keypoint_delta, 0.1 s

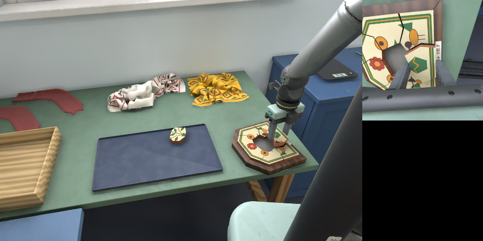R 319 592 637, 0 100 0, 94 0 34, 49. Base. Camera 650, -2 63 77, 100 3 0

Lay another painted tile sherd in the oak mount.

R500504500509500504490500497
